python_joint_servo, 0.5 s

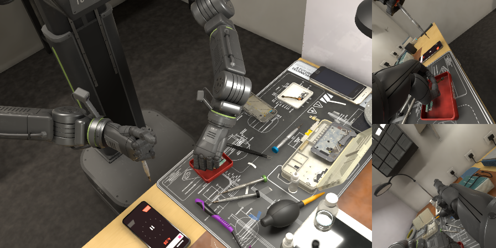R joints 39 67 -69 116 119 24 34, 531 -169 223, 40 91 -4, 92 -40 -1, 0, tips 46 84 65, 19 39 47, 4 38 45, -11 35 39, -24 37 53. L joints 43 5 -52 64 65 -55 -44, 540 -87 15, 4 -13 -99, -23 96 -14, 0, tips 15 -33 90, 16 -43 92, 5 -37 58, -8 -35 51, -18 -34 46. Torso joints 706. Base. Camera 937 -415 763, -53 39 -75, 69 72 -11
right.servo_j([0.684, 1.176, -1.203, 2.029, 2.085, 0.413, 0.590])
right.gripper.move(0.000)
right.move_thumb(0.046, 0.084, 0.065)
right.move_index(0.019, 0.039, 0.047)
right.move_middle(0.004, 0.038, 0.045)
right.move_ring(-0.011, 0.035, 0.039)
right.move_little(-0.024, 0.037, 0.053)
left.servo_j([0.746, 0.089, -0.906, 1.111, 1.127, -0.952, -0.776])
left.gripper.move(0.000)
left.move_thumb(0.015, -0.033, 0.090)
left.move_index(0.016, -0.043, 0.092)
left.move_middle(0.005, -0.037, 0.058)
left.move_ring(-0.008, -0.035, 0.051)
left.move_little(-0.018, -0.034, 0.046)
torso.move(0.706)
base.move(0.000, 0.000, 0.000)

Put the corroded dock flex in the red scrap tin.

right.servo_j([0.684, 1.176, -1.202, 2.029, 2.084, 0.412, 0.591])
right.move_index(0.020, 0.041, 0.047)
right.move_middle(0.004, 0.040, 0.044)
right.move_ring(-0.011, 0.037, 0.039)
left.servo_j([0.740, 0.086, -0.906, 1.099, 1.128, -0.940, -0.791])
left.move_thumb(0.015, -0.036, 0.089)
left.move_index(0.017, -0.041, 0.090)
